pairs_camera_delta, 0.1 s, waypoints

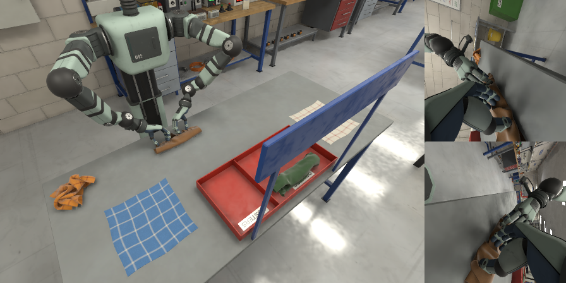R -242 -1 1045, 36 83 42, 73 -53 42, 36, tips 13 15 104, 18 64 105, 4 64 105, -11 64 102. L -153 -59 1095, 26 90 35, 77 -41 48, 37, tips 13 -14 104, 18 -64 105, 3 -64 106, -11 -64 102. Base. Camera 770, -1 -69 -72

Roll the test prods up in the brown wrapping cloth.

R: position x=+0 y=+0 z=-1 grip=-1 thumb thumb_x=+0 thumb_y=+0 thumb_z=+0 index index_x=+0 index_y=+1 index_z=+0 middle middle_x=+0 middle_y=+0 middle_z=+0 ring ring_x=+0 ring_y=+0 ring_z=+0 | L: position x=-1 y=+0 z=+0 grip=+1 thumb thumb_x=+0 thumb_y=+1 thumb_z=+0 index index_x=+0 index_y=+0 index_z=+0 middle middle_x=+0 middle_y=+0 middle_z=+0 ring ring_x=+0 ring_y=+1 ring_z=+0 | base forward=+0 left=+0 turn_left=+0.0
